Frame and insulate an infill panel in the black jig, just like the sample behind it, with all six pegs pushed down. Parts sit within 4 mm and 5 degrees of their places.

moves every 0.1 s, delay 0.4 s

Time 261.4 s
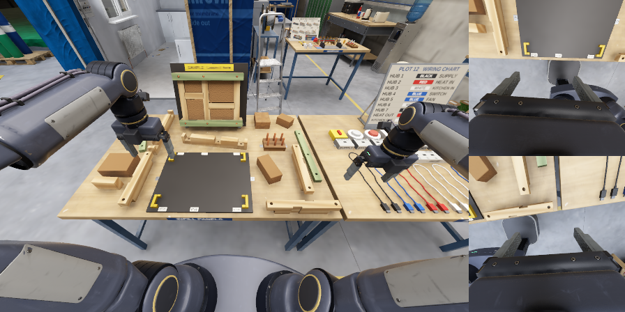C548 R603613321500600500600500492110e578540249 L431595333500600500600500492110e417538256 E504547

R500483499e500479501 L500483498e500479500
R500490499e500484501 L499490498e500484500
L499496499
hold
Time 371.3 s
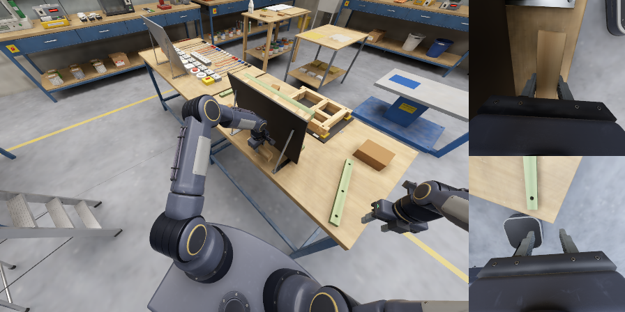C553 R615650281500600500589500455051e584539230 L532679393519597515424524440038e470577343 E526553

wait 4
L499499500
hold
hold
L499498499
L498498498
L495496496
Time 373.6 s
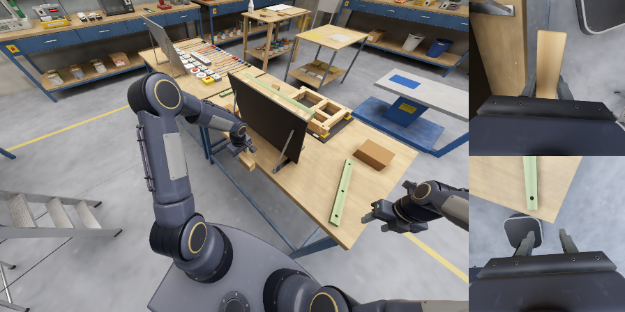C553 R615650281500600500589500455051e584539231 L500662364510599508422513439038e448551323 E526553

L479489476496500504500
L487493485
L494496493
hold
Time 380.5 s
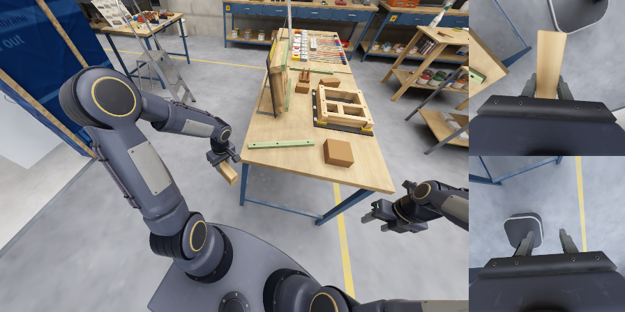C553 R615650282500600500589500455051e584539231 L482654345501600500422501438038e439542306 E526553

B495423536
B495422536
B494420537
B494422536
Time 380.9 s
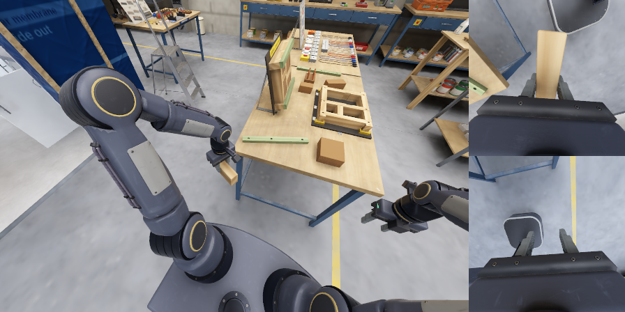C553 R615650281500600500589500455051e588539230 L482654345501600500422501438038e442542303 E526553

B495420538
B495420538
B495422536
B494420537
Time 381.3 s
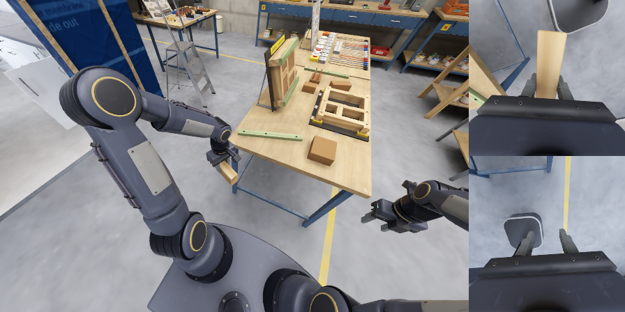C553 R615650281500600500589500455051e588539230 L482654345501600500422501438038e441542303 E526553

B495421537
B495423536
B495423536
B495423536
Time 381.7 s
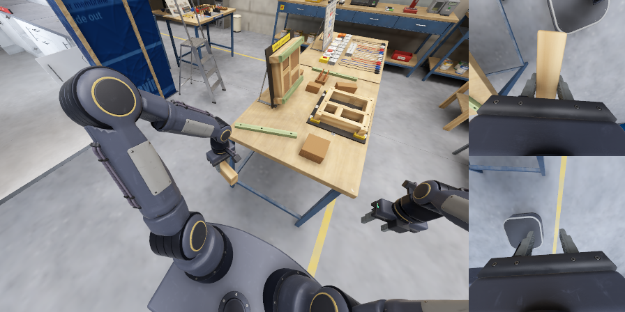C553 R615650281500600500589500455051e585539231 L482654345501600500422501438038e439542306 E526553

B495424535
B495425535
B495428534
B495430533
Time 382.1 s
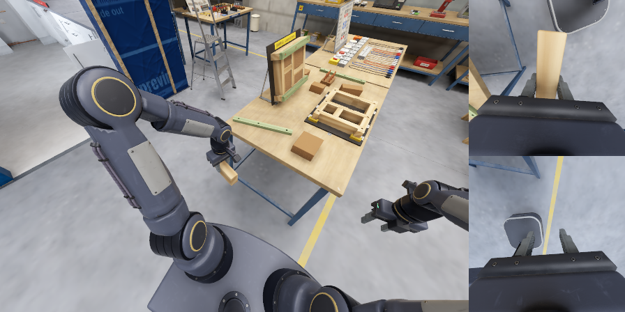C553 R615650282500600500589500455051e588539230 L482654345501600500422501438038e441542303 E526553

B495432532
B495433531
B495436530
B495436530
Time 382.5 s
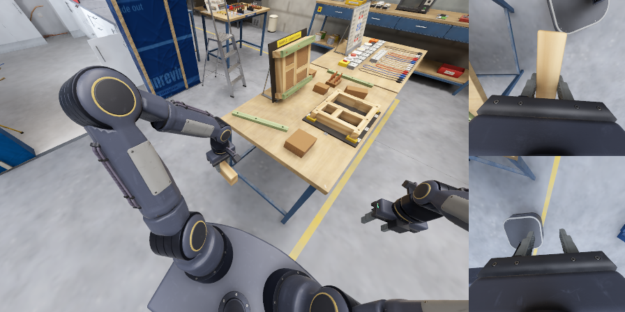C553 R615650282500600500589500455051e584539231 L482654345501600500422501438038e439542306 E526553

B495438529
B496441528
B496443527
B496446525
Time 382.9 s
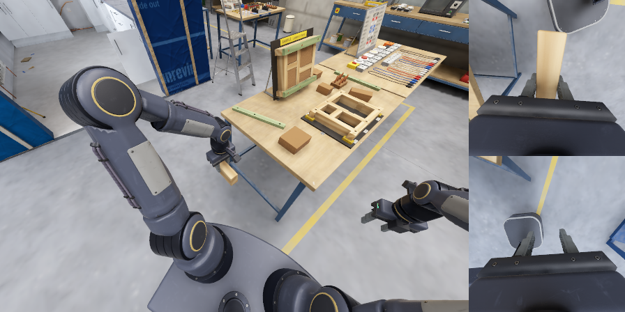C553 R615650281500600500589500455051e588539230 L482654345501600500422501438038e441542303 E526553

B496449524
B496453522
B496453522
B496456520
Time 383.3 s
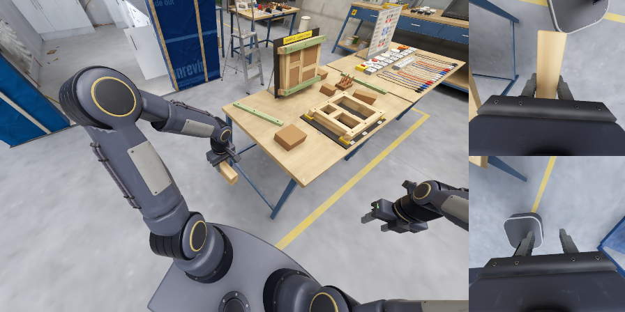C553 R615650281500600500589500455051e587539230 L482654345501600500422501438038e441542304 E526553

B497460519
B497464517
B497466516
B497469515
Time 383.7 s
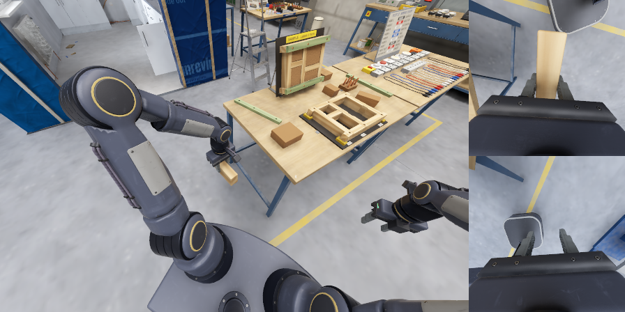C553 R615650281500600500589500455051e586539230 L482654345501600500422501438038e440542304 E526553

B498473513
B498476511
B498479509
B498483508
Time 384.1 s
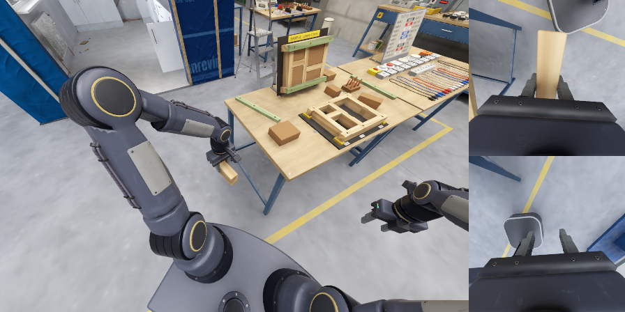C553 R615650281500600500589500455051e585539231 L482654345501600500422501438038e440542305 E526553

B499486507
B499490505
B499493503
hold
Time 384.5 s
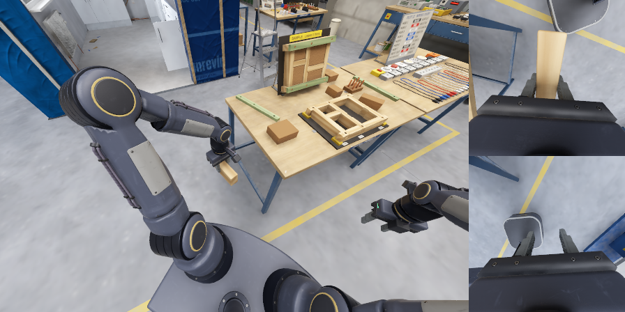C553 R615650281500600500589500455051e585539231 L482654345501600500422501438038e439542305 E526553

B501498501
B502495503
B504490505
B506484508
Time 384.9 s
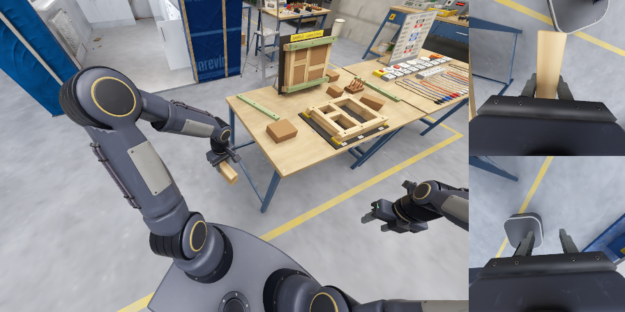C553 R615650281500600500589500455051e584539231 L482654345501600500422501438038e439542306 E526553

B508479510
B509474513
B511470515
B513466517
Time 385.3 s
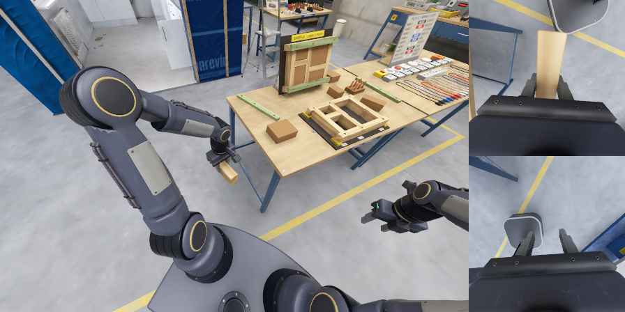C553 R615650281500600500589500455051e586539231 L482654345501600500422501438038e440542305 E526553

B516460520
B517456522
B519451524
B519449525
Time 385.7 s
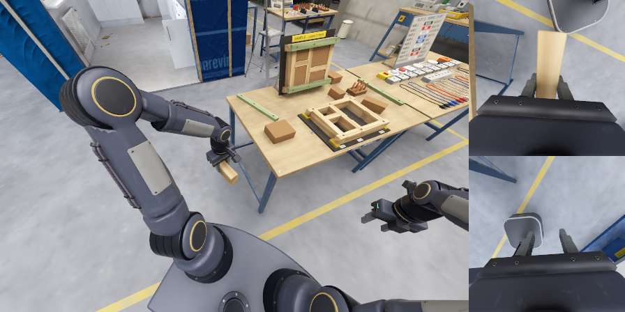C553 R615650281500600500589500455051e587539231 L482654345501600500422501438038e441542305 E526553

B521447527
B523442530
B524439531
B525437532
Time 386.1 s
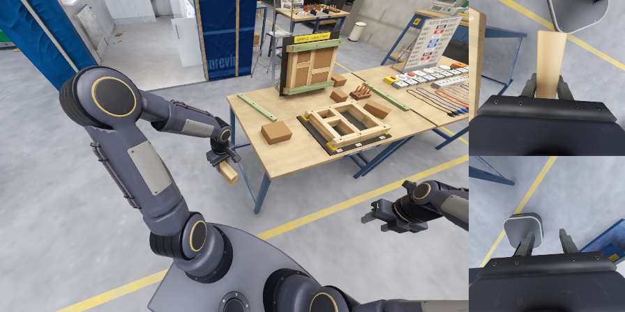C553 R615650282500600500589500455051e587539231 L482654345501600500422501438038e441542305 E526553

B526434533
B527432534
B528429535
B528431535
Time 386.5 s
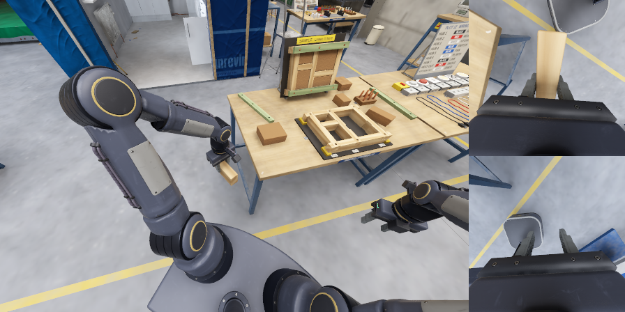C553 R615650282500600500589500455051e588539232 L482654345501600500422501438038e442542305 E526553

B529428537
B528430535
B529427536
B528429536
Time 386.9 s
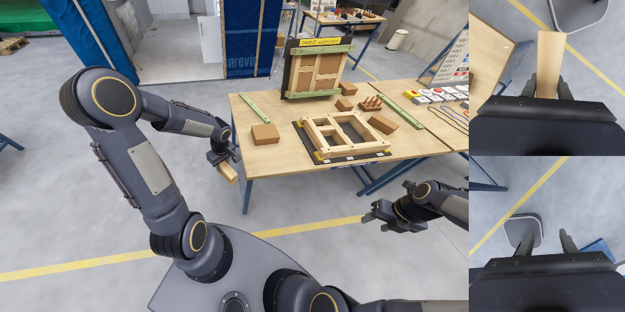C553 R615650281500600500589500455051e589539232 L482654345501600500422501438038e443542305 E526553

B528430536
B528429536
B527431534
B527432534
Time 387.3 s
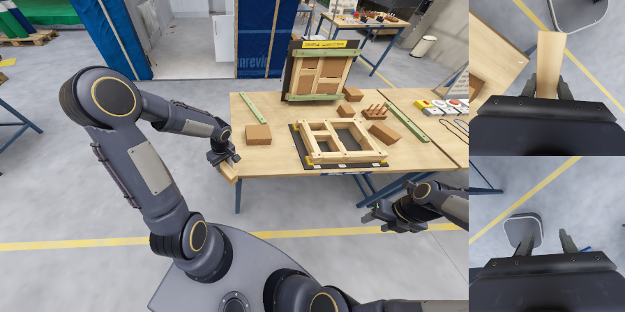C553 R615650282500600500589500455051e588539232 L482654345501600500422501438038e442542305 E526553

B526435533
B525437532
B523440530
B523442529
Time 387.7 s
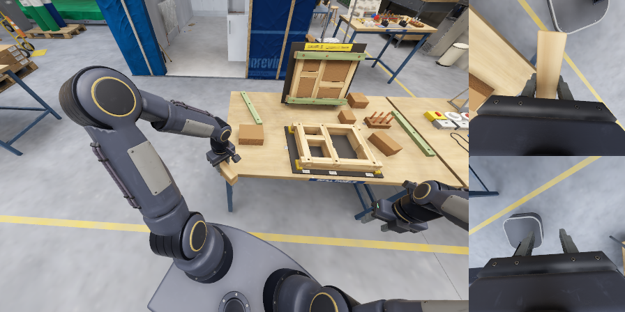C553 R615650282500600500589500455051e588539232 L482654345501600500422501438038e442542305 E526553

B521446527
B520449525
B518454523
B517457522
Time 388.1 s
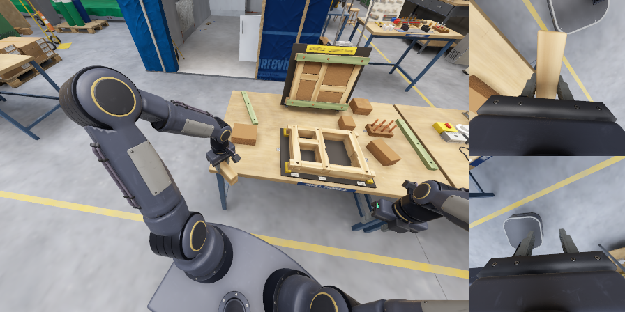C553 R615650281500600500589500455051e587539231 L482654345501600500422501438038e441542305 E526553

B515461520
B513466517
B511471514
B509476512
